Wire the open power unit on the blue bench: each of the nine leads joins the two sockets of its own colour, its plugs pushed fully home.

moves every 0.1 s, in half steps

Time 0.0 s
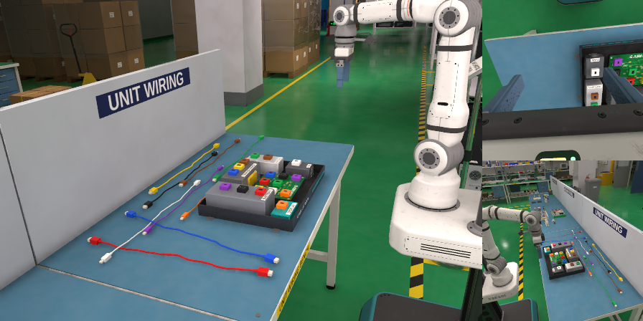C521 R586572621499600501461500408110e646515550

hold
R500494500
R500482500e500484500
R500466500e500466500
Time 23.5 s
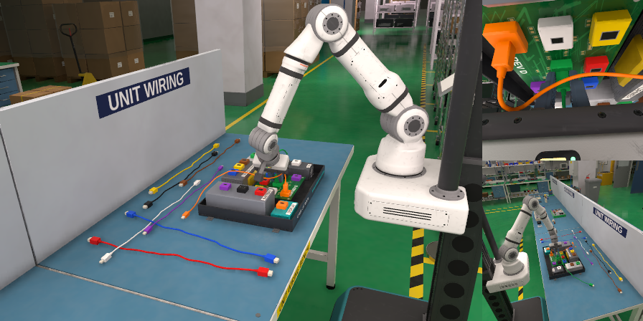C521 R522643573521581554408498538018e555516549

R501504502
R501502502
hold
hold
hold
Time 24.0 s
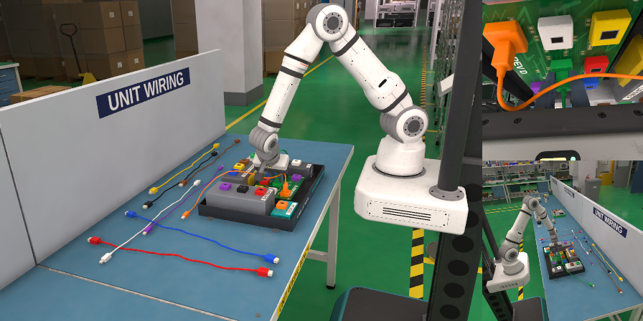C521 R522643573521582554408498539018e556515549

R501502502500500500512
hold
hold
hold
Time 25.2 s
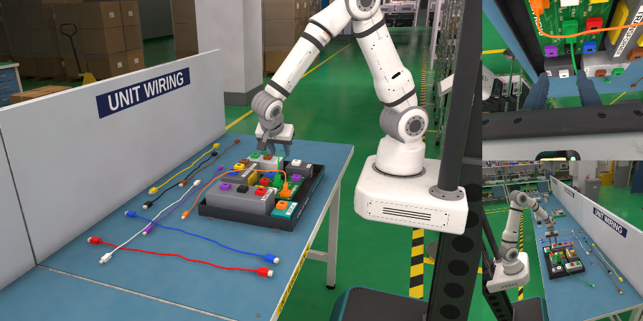C521 R525614565520582553408498538038e577501550

R397458512494502502500
R372484509483504507500
R369498506469504513500
R365506503456504518500
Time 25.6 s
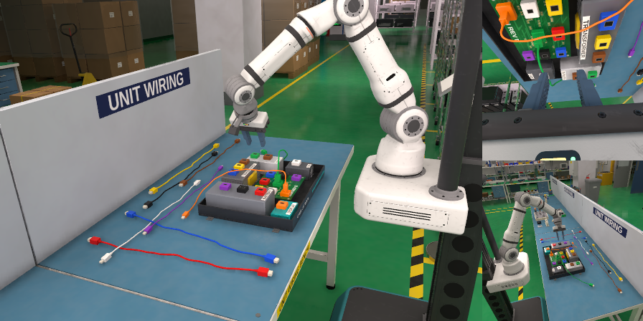C521 R502608567518588543408499540038e569506553

R363512502449506523500
R362516500446508526500
R364522500443508530500
R365530497439506531500
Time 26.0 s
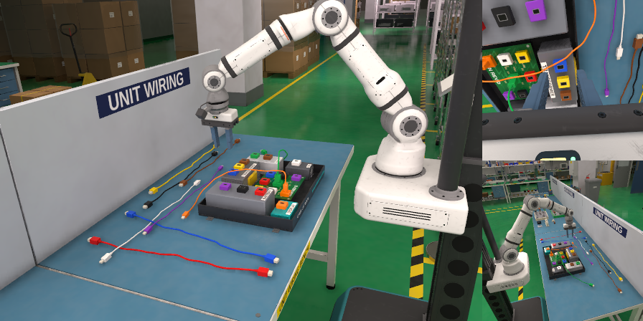C521 R475610567504600508411500545038e557513561

R365536497439506531500
R367542496440508533500
R369550497440508533500
R374554500440508533500
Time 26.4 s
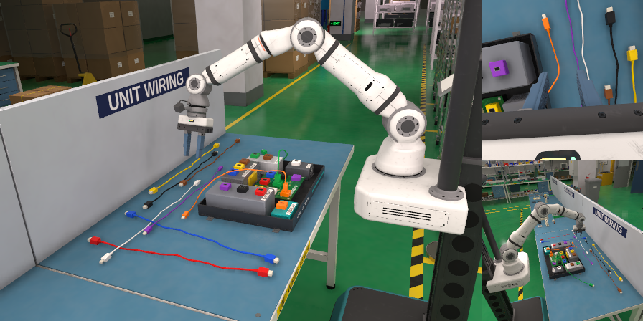C521 R449617566482593468412500548038e544527572

R376560499443508534500
R380564497446508533500
R390570491452508530500
R403576486457508526500
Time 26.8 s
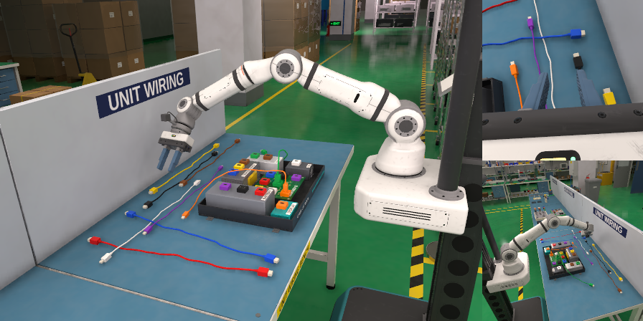C521 R428627565465573441414500552038e531552581

R427576480470506521500
R455568480483504511500
R480548482493502505500
R494526490
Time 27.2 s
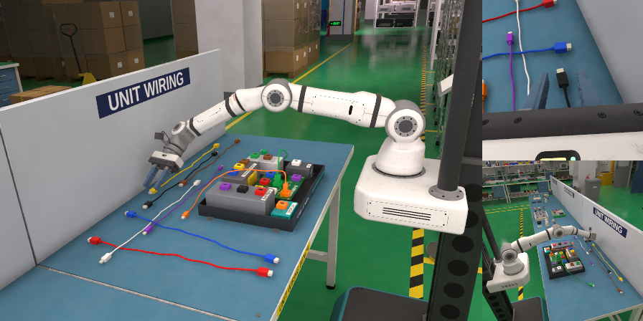C521 R415641561456557431416500554038e524573583

hold
hold
hold
R495514489
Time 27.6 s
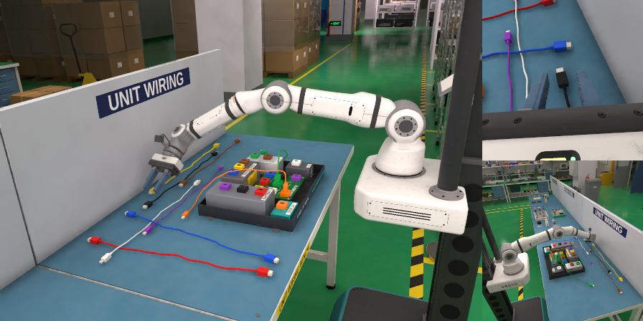C521 R414643561455556431416500554038e524574583

R491530478
R489544474
R490544480
R493538488
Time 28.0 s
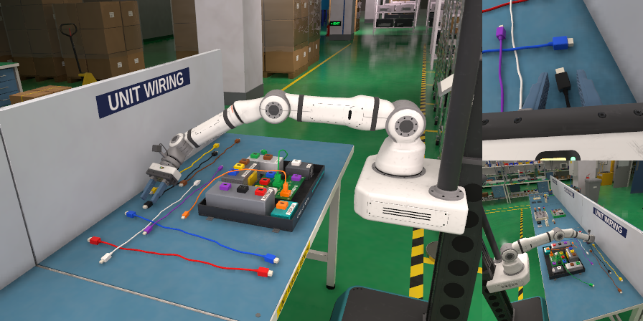C521 R413650557455557431416500554038e523581580

R497528493
R499514498
hold
R500500500500498500500
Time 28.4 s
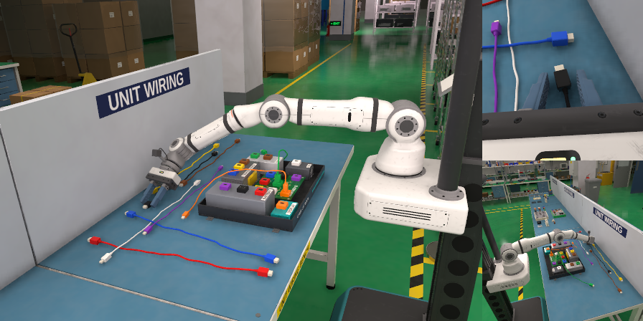C521 R412654556455556431416500554038e522585580

R500500500500498500462
hold
hold
hold
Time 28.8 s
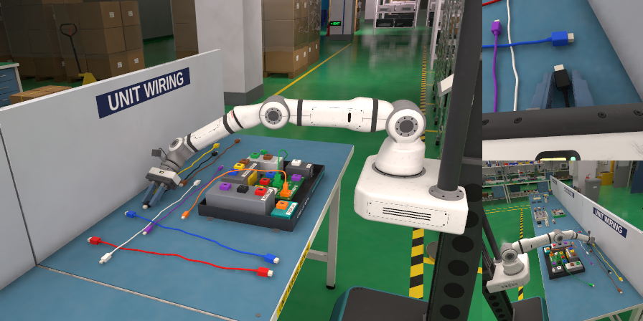C521 R412654556456556430415500553020e522586580

hold
hold
hold
hold
R503466501502498506500
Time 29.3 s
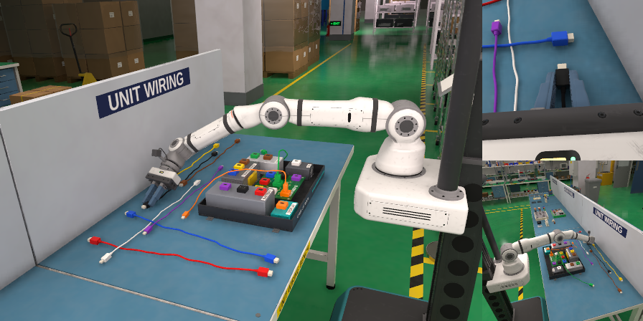C521 R412654556456556430415500553018e522586580

R507430501507492512500
R529394508519480525500
R555390512529466534500
R580392517539456542500
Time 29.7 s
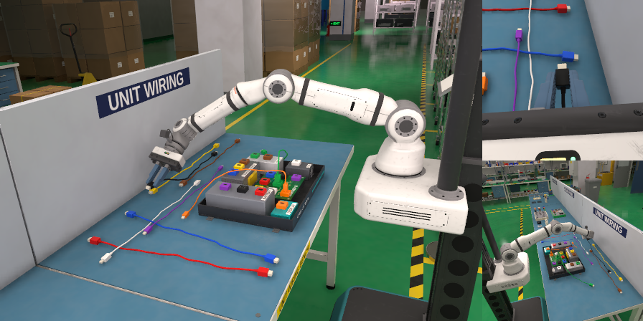C521 R419634557456558432410476538018e526564580

R596404519542450545500
R605414520543448547500
R605422520543446547500
R603430520544444549500
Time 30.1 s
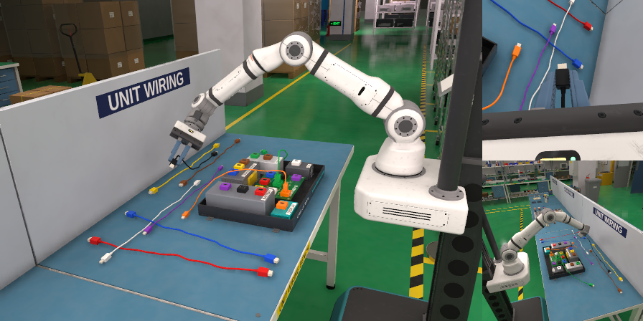C521 R439617561458564435419442494018e540536580

R599434520544444549500
R597440521542444550500
R600446522542444550500
R603454525542442550500
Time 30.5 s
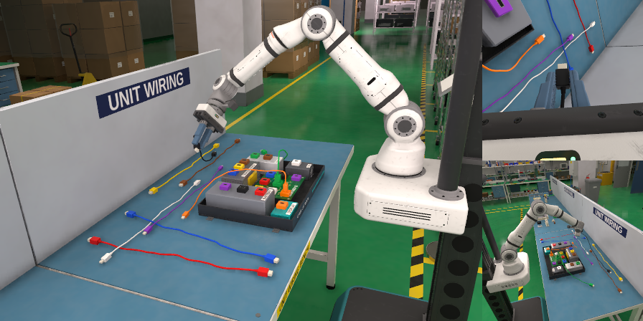C521 R459606566459568440454427450018e556517579

R606460526543442547500
R607470530545442546500
R612478530544442545500
R615488533544440545500
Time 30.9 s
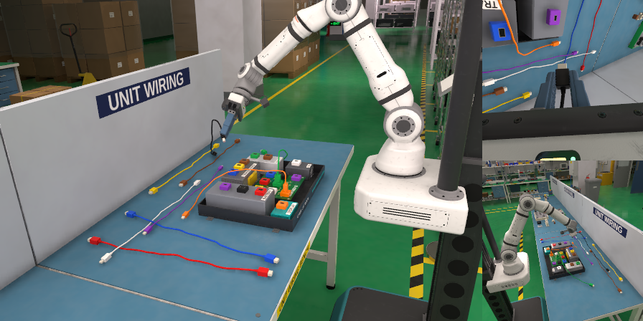C521 R481600571458572445502440420018e573504577

R618498534545440542500
R622508539545440540500
R626518544544438538500
R623536551542440535500
